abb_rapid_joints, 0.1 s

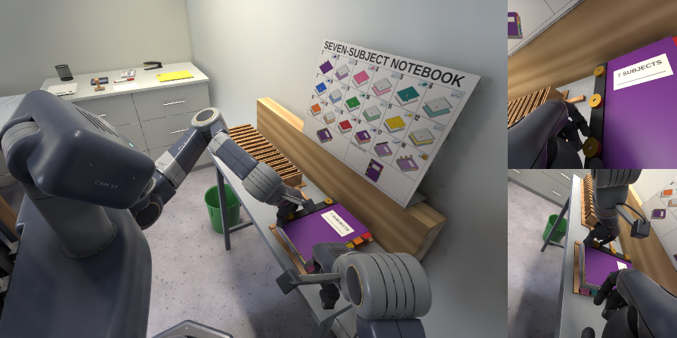R joints 53 84 -43 113 104 -99 1, 369 -148 114, 0 0 -100, 46 89 0, 19, tips 17 24 106, 17 70 108, 6 44 74, -10 41 66, -21 39 60. L joints 24 108 -82 107 73 -104 107, 453 76 44, 1 -1 -100, -90 -44 0, 18, tips 17 -24 107, 17 -70 107, 7 -43 74, -10 -40 66, -21 -39 60. Torso joints 338. Base. Camera 133 -320 594, 37 71 -60, 88 -47 -1
T_ROB_R: MoveAbsJ [52.7,84.1,-42.9,112.6,104.3,-98.6,0.6], vmax, fine, tool0;
T_ROB_R: g_MoveTo 18.6;
T_ROB_R: Set_thumb [17.2,23.6,106.5];
T_ROB_R: Set_index [17.3,70.4,107.7];
T_ROB_R: Set_middle [6.3,43.8,73.9];
T_ROB_R: Set_ring [-9.8,40.6,65.9];
T_ROB_R: Set_little [-21.2,38.7,59.7];
T_ROB_L: MoveAbsJ [23.6,107.5,-81.9,107.4,73.4,-104.2,106.5], vmax, fine, tool0;
T_ROB_L: g_MoveTo 17.8;
T_ROB_L: Set_thumb [17.0,-23.8,106.6];
T_ROB_L: Set_index [16.9,-70.1,107.4];
T_ROB_L: Set_middle [6.6,-43.1,74.4];
T_ROB_L: Set_ring [-9.8,-40.4,66.1];
T_ROB_L: Set_little [-21.2,-39.0,59.5];
Set_torso [338.2];
Set_base [0.0,0.0,0.0];

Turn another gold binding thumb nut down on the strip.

T_ROB_R: MoveAbsJ [52.7,84.2,-42.7,112.5,104.5,-98.6,0.6], vmax, fine, tool0;
T_ROB_R: g_MoveTo 18.4;
T_ROB_R: Set_thumb [17.2,23.7,106.4];
T_ROB_R: Set_index [17.2,70.5,107.6];
T_ROB_R: Set_middle [6.3,43.8,74.0];
T_ROB_R: Set_little [-20.9,38.6,59.7];
T_ROB_L: MoveAbsJ [22.8,108.5,-82.7,106.8,74.4,-104.8,107.8], vmax, fine, tool0;
T_ROB_L: g_MoveTo 17.6;
T_ROB_L: Set_thumb [17.3,-24.1,106.6];
T_ROB_L: Set_index [16.6,-71.1,108.0];
T_ROB_L: Set_middle [6.6,-43.1,73.7];
T_ROB_L: Set_ring [-9.8,-40.4,66.2];
T_ROB_L: Set_little [-21.0,-39.1,59.6];
Set_torso [336.8];
